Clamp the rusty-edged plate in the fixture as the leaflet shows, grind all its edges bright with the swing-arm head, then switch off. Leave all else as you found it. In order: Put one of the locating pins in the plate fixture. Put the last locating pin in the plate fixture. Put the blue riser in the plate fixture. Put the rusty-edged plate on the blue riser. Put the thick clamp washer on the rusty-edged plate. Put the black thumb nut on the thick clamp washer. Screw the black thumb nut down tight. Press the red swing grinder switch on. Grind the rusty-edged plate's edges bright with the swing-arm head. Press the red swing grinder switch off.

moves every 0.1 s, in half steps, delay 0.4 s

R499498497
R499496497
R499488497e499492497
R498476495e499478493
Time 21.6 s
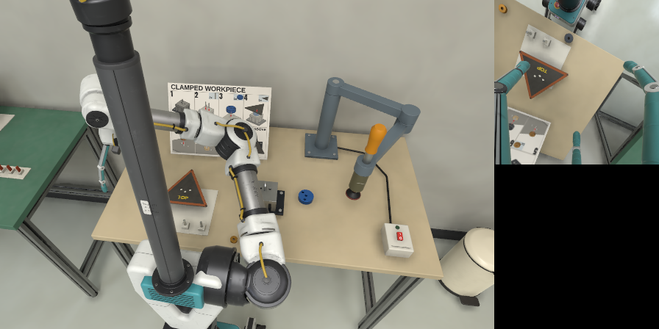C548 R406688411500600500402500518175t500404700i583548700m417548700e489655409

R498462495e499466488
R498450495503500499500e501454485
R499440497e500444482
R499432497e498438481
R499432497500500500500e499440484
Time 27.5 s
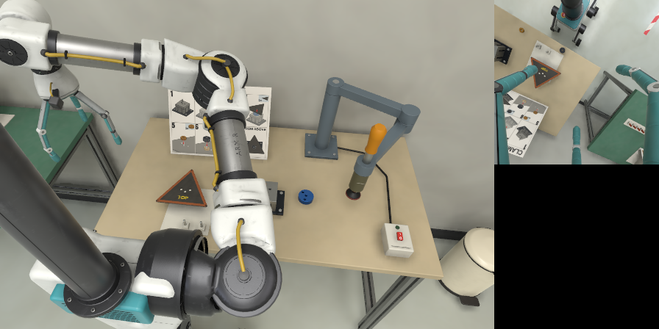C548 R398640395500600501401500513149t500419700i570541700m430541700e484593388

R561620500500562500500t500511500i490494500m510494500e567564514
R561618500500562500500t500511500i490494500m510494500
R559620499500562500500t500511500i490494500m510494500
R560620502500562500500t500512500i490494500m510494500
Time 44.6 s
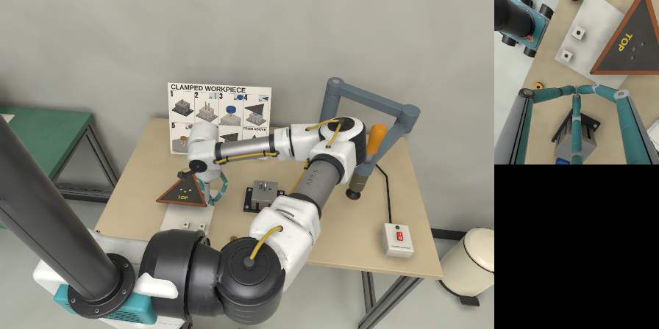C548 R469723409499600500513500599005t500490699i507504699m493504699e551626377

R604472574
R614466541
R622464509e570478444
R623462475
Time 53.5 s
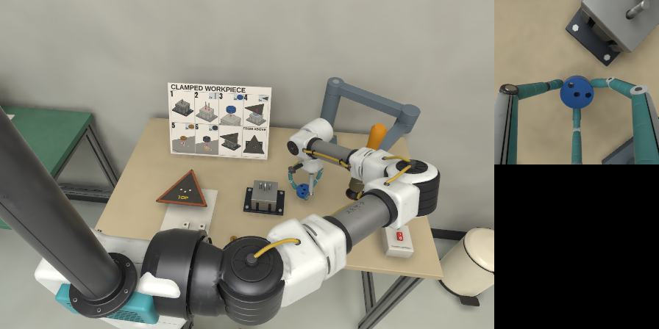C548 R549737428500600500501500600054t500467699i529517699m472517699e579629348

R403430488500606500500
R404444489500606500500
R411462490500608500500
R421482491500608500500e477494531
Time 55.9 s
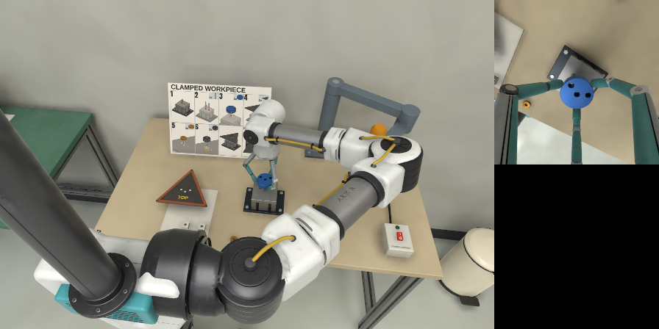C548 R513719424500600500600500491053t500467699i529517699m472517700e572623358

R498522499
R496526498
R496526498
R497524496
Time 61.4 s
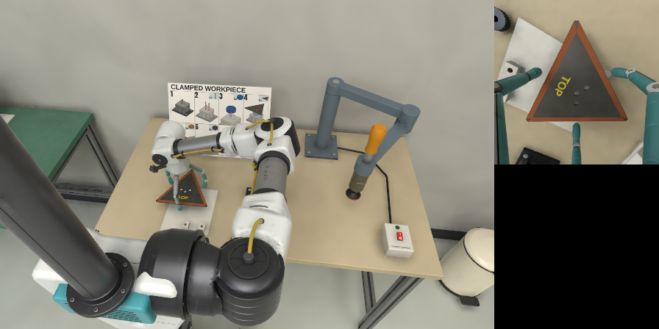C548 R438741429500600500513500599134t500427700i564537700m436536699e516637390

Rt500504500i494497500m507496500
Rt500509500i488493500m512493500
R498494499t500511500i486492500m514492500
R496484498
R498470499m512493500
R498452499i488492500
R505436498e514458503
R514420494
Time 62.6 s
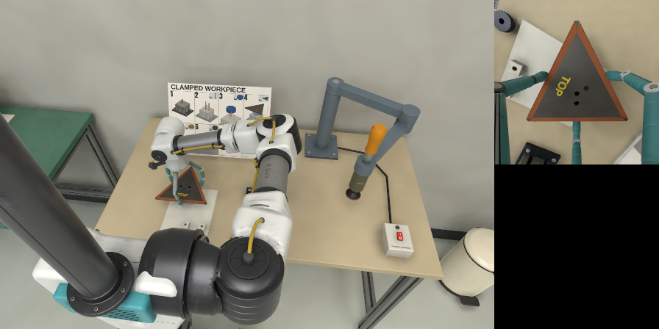C548 R438736429500600500513500599109t500439699i554531700m448530699e517634391

R616452490e601466462
R622460491e602472456
R624468490e600472450
R625478488e598482445
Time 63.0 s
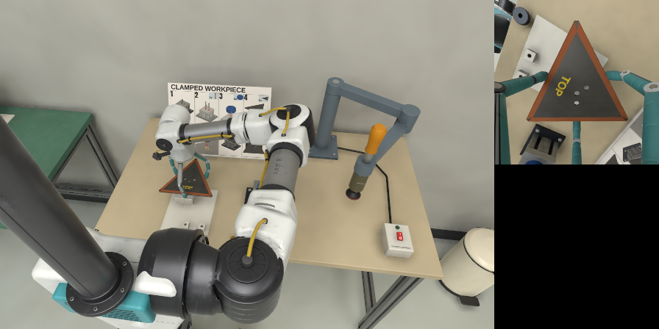C548 R446724429500600501513499599109t500439699i554531700m448530699e526626389

R627484489e595488443
R627490489e589494440
R626492491e585494436
R626494491e579494433
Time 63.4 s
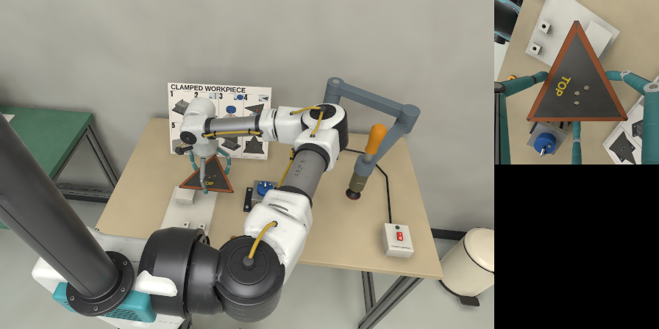C548 R466718427499600500513500599109t500439699i554531700m448530699e543621382

R620494490e570492435
R608494490499498497500
R590498490
R571504494
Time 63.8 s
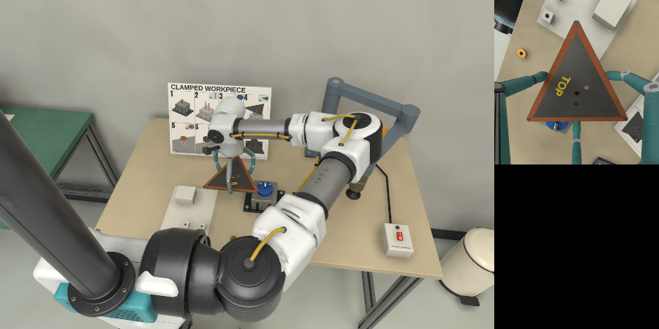C548 R487716426499600500513500599109t500439699i554531700m448530699e558619372

R549512496
R527516496500500500500
R511514497
hold
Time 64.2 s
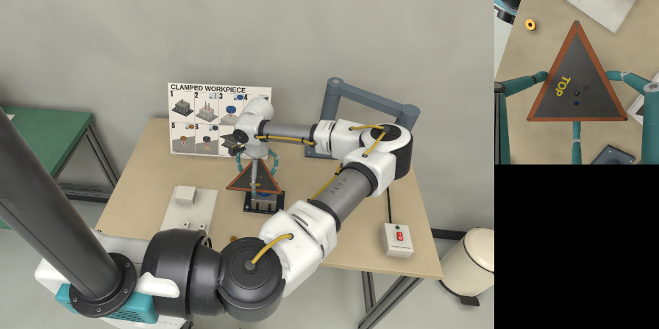C548 R506717425500600500512500599109t500439699i554531700m448530699e569619362

R499500497
Ri488491500m511492500
hold
hold
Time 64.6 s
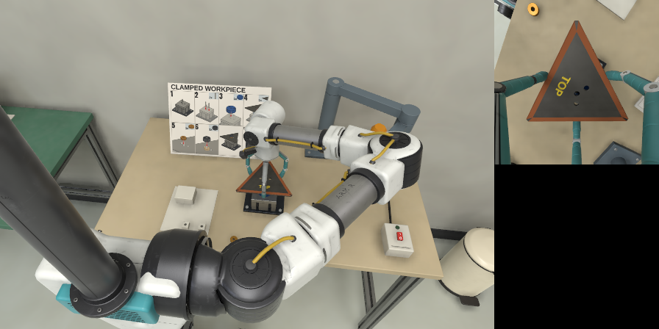C548 R513720424500600500512500599109t500439699i554531700m448530699e572620359

hold
R496494498500502500500
R496496498
R496502498
R497506496
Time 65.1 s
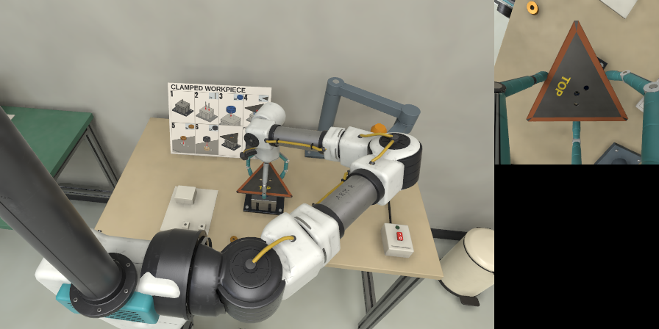C548 R513721424500600500512500599109t500439699i554530700m448530699e572621359

R497508496
R497508496
R498508499
R498508499
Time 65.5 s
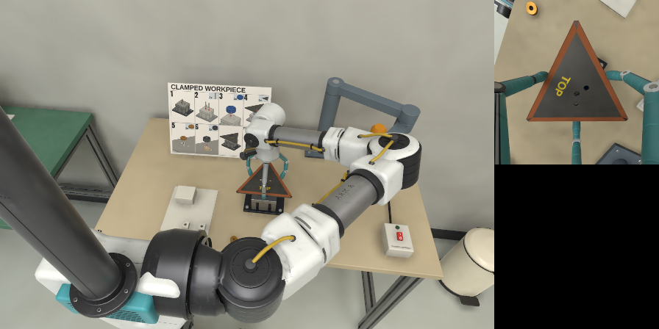C548 R513722424500600500513500599109t500439699i554530700m448530699e572621359

R496508498
R497508496
R497510496
R497510496
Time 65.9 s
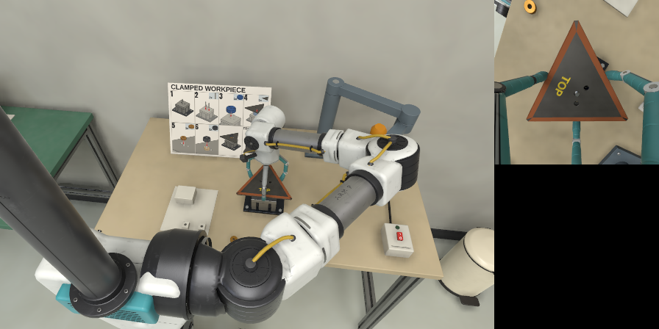C548 R513724424500600500513500599109t500439699i554530700m448530699e572622359

R496510498
R496508498
hold
hold
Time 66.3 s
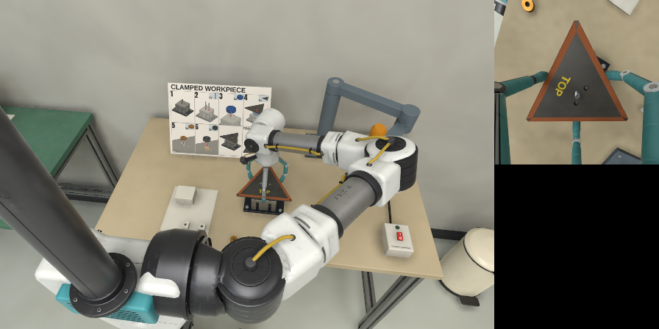C548 R513727424500600500513500599109t500439699i554530700m448530699e571623359

R496492498
hold
hold
hold
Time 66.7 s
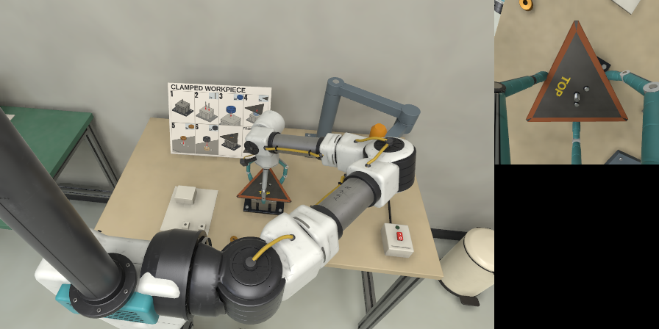C548 R513728424500600500513500599109t500439699i553530700m448530699e571625360

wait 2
R497498496t501508500i489493500m509493500
Rt501498502i499499502m500499502
Rt500488502i507504502m492505502
Rt500472501i524514501m475515501
Rt500469499m478514500
Rt500479498i518511498m482511498
R498498499i510506498m490506498
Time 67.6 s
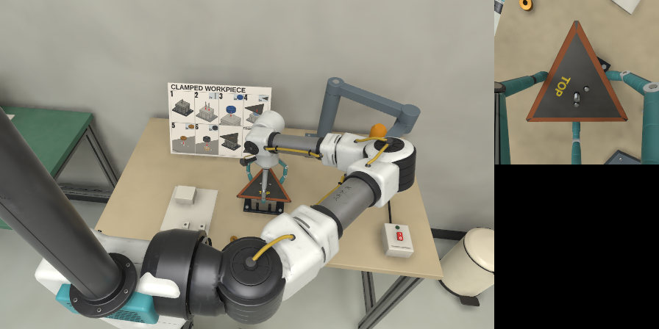C548 R513728424500600500513500599110t500438700i554530700m447530700e571625360

R498498499t500498499
hold
R498490499t500505500i495497500m505497500
R497476496t500511500i490494500m511494500
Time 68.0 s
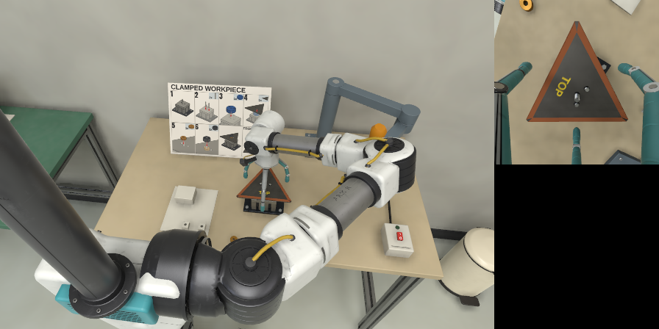C548 R513728424500600500513500599169t500405700i577544701m423544701e571625360

R494458490t500512500i490495500m510494500
R487444473t500511500i491495500m509495500
R477444452t500512500i490495500m510494500
R470458431t500512500i491495500m510494500
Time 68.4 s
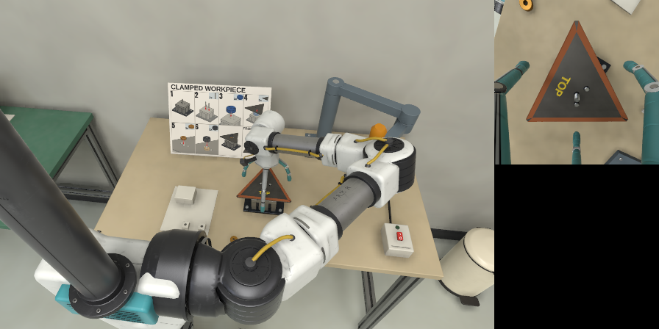C548 R513728424500600500513500599175t500405699i582547700m418548700e571625360

R462478416t500511500i491495500m510494500e522490475
R459494409t500512500i491494500m510494500
R456506410t500512500i490494500m510494500
R453518413t500512500i490494500m510494500
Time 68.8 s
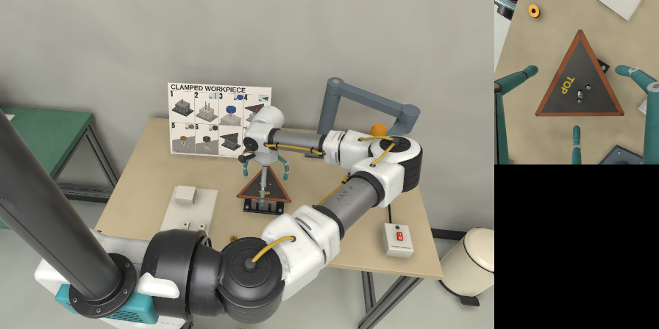C548 R512721421500600500513500599146t500421700i569540700m431540700e573622358

R450532418t500512500i490495500m510494500
R446542425500500500500t500512500i490494500m510494500
R446554434t500512500i490494500m510494500
R444562442t500512493i490494500m510494498e484538519
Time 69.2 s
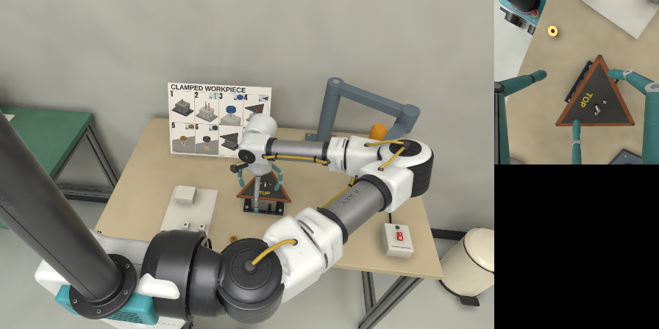C548 R506719408500600500513500599115t500437700i557533700m445532700e576621354

R446568448t500512483i490494492m510494488
R445570454t500512472i489494482m510494478
R450570457t500511475i490494471m510494471
R459564466t500504487i491495476m509495480
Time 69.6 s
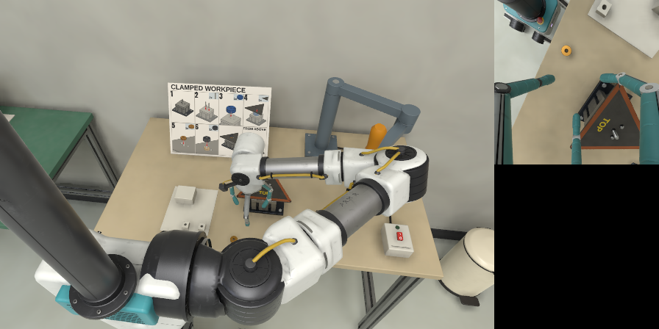C548 R499724397500600500513500599090t500450700i546527700m455526700e575626355

R470554476t500504496i498499487m503499490
R480542485t500503499i497499496m502499498
R488530492t500501499i499500500m504498498
Rt500508495i490494494m512493494
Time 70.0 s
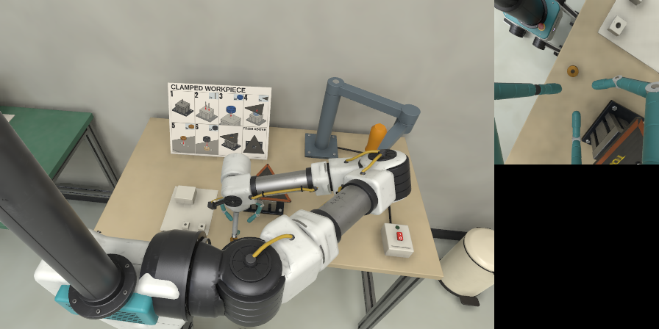C548 R489737387500600500513500599051t500469672i529517682m472516678e570633359

R497506496t500501500i499499499m501500500
Rt500500501m497502502
hold
Ri501501501
